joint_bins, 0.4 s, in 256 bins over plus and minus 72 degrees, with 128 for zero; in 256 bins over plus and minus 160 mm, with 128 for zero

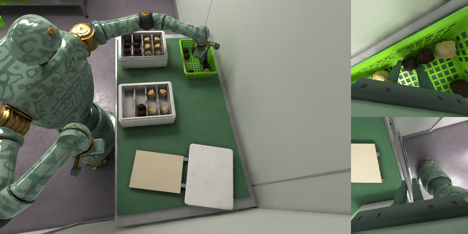R joints 121 51 -82 122 -115 127 88, 427 -206 159, 1 0 -100, -87 -50 -1, 14. L joints 104 56 -87 55 105 -91 16, 649 558 39, 26 17 -95, -15 -97 -21, 39. Torso joints 205. Base. Camera 720 -266 921, -8 41 -91, 92 38 9

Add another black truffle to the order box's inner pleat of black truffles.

128 128 128 128 128 128 128 32 136 131 129 137 132 115 138 89 128 128 128 128
